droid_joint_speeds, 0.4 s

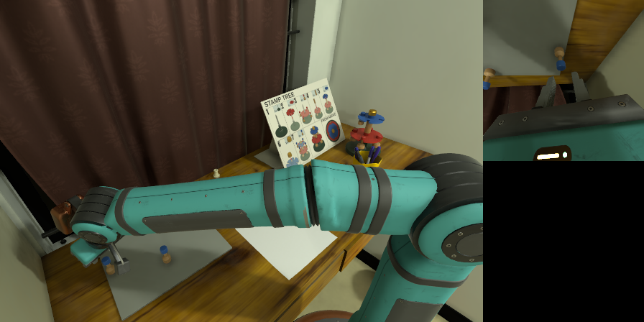R joints -29 -5 108 -16 48 29, 649 271 92, 52 6 -85, -12 99 0, 32. Camera 119 359 617, 52 -64 -56, -79 -61 -4

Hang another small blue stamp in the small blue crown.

[0.01, 0.03, 0.07, -0.02, -0.10, 0.03, 0.71]
